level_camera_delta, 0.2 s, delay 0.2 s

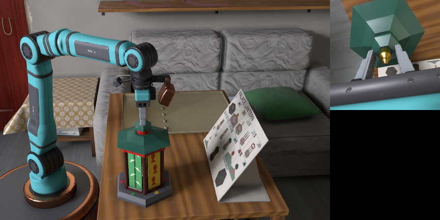R -74 631 1152, 0 100 0, -9 0 100, 41. Base. Camera 931, 0 46 89, 100 0 0

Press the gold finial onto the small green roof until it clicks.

R499468500
